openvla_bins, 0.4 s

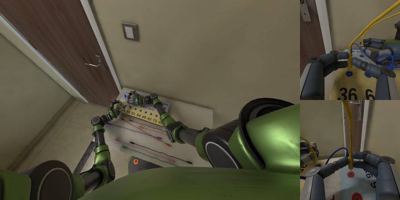R -195 -44 892, -86 -40 33, 51 -77 39, 6, tips 0 -10 128, 12 12 130, -12 12 130. L -254 12 853, 29 -80 53, 95 28 -9, 4, tips 0 11 128, 12 -10 130, -12 -11 130. Base. Camera 805, 0 -54 -84

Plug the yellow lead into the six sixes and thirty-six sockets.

128 132 135 128 128 128 0 128 128 128 128 128 128 128 128 128 128 131 134 128 128 128 0 128 128 128 128 128 128 128 128 128 128 128 128
